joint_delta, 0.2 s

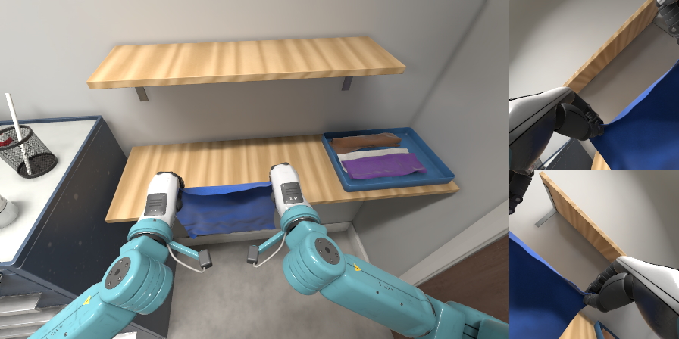R joints 19 25 -55 130 -45 -73 61, 466 -94 161, 71 -1 -71, 71 -1 71, 0, tips 16 39 125, 21 49 125, 6 43 123. L joints 16 29 -50 132 -42 -69 62, 468 120 162, 71 -1 -71, -71 0 -71, 0, tips 14 -40 125, 20 -50 125, 5 -47 126. Torso joints 328. Base. Camera 139 -9 563, 67 -8 -74, -12 -99 0

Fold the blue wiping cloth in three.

R539487523502578470455500t502525489i499483492m499495497 L545489518501583465458500t504474489i499517492m500509495 B500500500
